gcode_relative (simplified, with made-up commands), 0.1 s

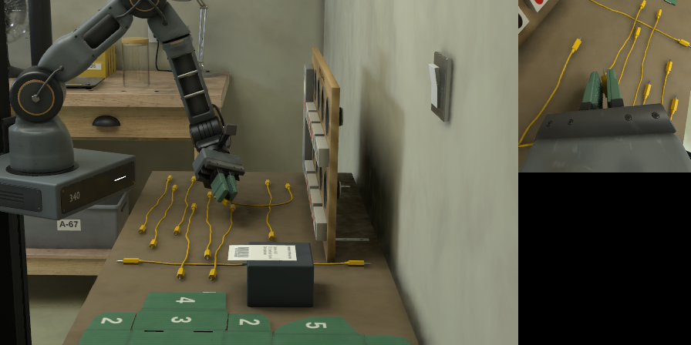R 475 85 73, 58 -63 -51, -57 -76 30, 11. Base. Camera 1282 -1488 568, -41 88 -25, 91 42 1

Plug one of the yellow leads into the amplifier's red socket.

G91 G1 X-24.5 Y10.1 Z7.8 A-1.1 B0.9 C1.7 S0.6
